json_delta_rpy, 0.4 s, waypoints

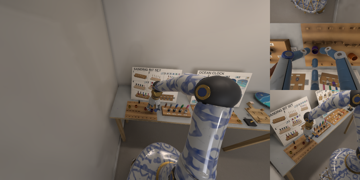R 446 191 895, 0 1 -100, 24 97 0, 32, tips 0 -24 146, 21 12 147, -21 12 147. Base. Camera 15 180 1541, 64 25 -72, 36 -93 0

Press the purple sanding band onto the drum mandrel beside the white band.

{"arm": {"position": {"x": 0.0, "y": 0.0, "z": -10.0}, "rotation": {"roll": -0.2, "pitch": 0.0, "yaw": -0.1}, "thumb": {"thumb_x": 0.0, "thumb_y": 0.8, "thumb_z": 0.0}, "index": {"index_x": -0.4, "index_y": 0.2, "index_z": 0.0}, "middle": {"middle_x": -0.3, "middle_y": 0.3, "middle_z": 0.0}}, "base": {"forward": 0.1, "left": 0.0, "turn_left": 0.0}}
